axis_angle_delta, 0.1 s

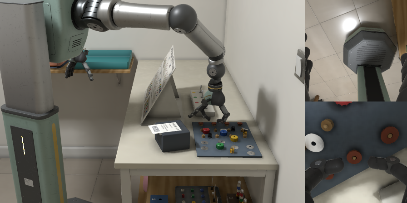R 290 -649 26, 0 -1 -100, 14 99 -1, 30, tips 0 -25 129, 23 103 129, 0 23 130, -23 103 129. L 454 171 75, 0 0 -100, 0 -100 0, 126, tips 0 76 145, 23 -74 147, 0 -74 147, -23 -74 147. Base. Camera -1171 -1075 721, 83 41 -37, 44 -90 -1

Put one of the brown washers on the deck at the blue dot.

right position: 0.0 0.0 -0.6; gripper: 3.0; thumb: 0.0 0.0 0.0; index: 0.0 -0.1 -0.1; middle: 0.0 0.0 0.0; ring: 0.0 -0.1 -0.1
left position: 0.0 0.0 0.0
base: 0.0 0.0 0.0
